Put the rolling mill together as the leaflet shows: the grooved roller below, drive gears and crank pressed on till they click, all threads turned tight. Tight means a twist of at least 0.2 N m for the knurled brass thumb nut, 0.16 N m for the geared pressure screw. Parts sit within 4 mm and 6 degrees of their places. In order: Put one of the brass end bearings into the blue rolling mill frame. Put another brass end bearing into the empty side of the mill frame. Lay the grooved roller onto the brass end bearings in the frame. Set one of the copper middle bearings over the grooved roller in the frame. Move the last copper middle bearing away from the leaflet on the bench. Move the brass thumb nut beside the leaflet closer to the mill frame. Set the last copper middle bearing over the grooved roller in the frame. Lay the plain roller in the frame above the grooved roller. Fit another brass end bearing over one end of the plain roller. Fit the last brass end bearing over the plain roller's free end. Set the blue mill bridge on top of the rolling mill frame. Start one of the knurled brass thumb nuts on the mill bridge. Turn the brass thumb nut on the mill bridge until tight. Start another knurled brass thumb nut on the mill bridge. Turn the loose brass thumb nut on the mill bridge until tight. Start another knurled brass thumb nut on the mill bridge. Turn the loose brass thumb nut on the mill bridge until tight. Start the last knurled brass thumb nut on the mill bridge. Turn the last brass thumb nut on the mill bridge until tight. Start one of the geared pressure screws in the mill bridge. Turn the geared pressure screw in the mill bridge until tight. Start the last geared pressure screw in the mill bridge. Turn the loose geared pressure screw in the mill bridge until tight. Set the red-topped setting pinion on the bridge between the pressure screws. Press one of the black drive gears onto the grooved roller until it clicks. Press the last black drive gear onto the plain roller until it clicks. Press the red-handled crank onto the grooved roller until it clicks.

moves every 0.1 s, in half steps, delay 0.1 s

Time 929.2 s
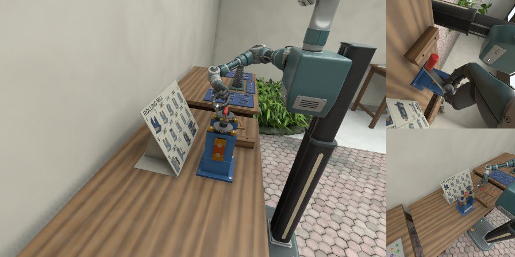C528 R541597495459540418590508458017t515532623i523564625m504564625r490543556l478541551e602547582

R511530397479464537500
R513538417482468531500
R515548444487480522500
R519552464494490511500e479530482
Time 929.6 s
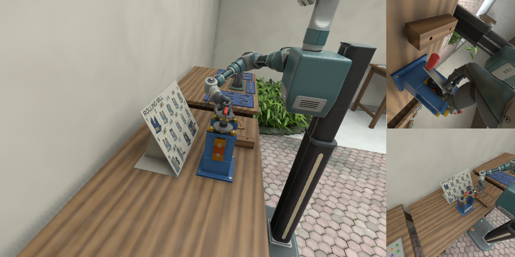C528 R544602474474518405594527479017t515532623i523565625m504564625r490543556l478541551e588557576

R518552481498496504500
R515544490500498503500
R510528494
hold
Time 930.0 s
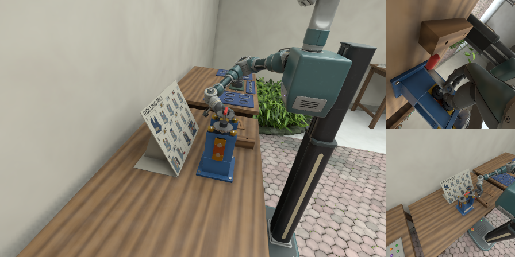C528 R547613469478513403593532483017t515532623i523565625m504564625r490543556l478541551e585563573

R502500499
hold
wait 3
R500500500
hold
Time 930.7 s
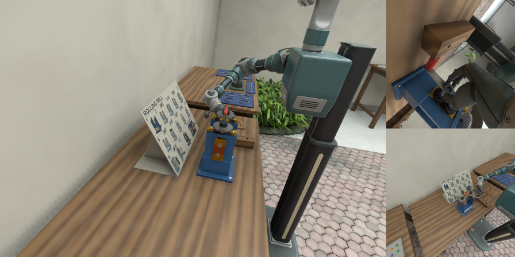C528 R547614469478514403593532483017t515532623i523565625m504564625r490543556l478541551e585564572

Rt503531487i497480492m501482491
hold
hold
R500502500494498505500
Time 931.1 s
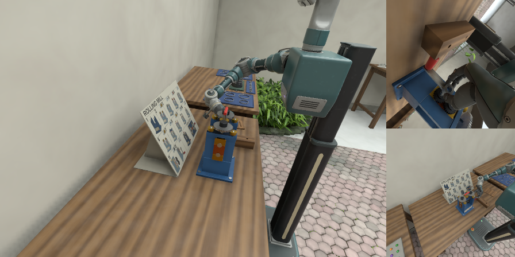C528 R547614469478514403593532483018t515531624i523565625m505564625r490543556l478541551e585564572

R500504500488496508500
R499502493490496506500m500483491
R498500486
R498500486
